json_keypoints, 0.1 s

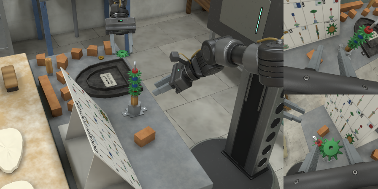R 529 -182 260, 33 70 -64, 91 -42 0, 52. L 508 21 213, 56 -53 -64, -69 -72 0, 34. Base. Camera 1104 833 985, -43 -65 -62, -84 54 2
{"right": {"points": [489.5, -265.1, 337.1, 496.1, -166.3, 260.3, 561.7, -197.1, 260.5]}, "left": {"points": [441.2, 84.5, 289.6, 489.5, 1.5, 212.7, 526.5, 40.4, 212.7]}, "base": [0.0, 0.0, 0.000]}

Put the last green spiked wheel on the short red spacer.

{"right": {"points": [458.7, -249.0, 356.8, 469.8, -152.2, 280.1, 526.3, -178.7, 280.3]}, "left": {"points": [441.2, 84.7, 290.0, 489.4, 1.8, 213.0, 526.4, 40.7, 213.0]}}
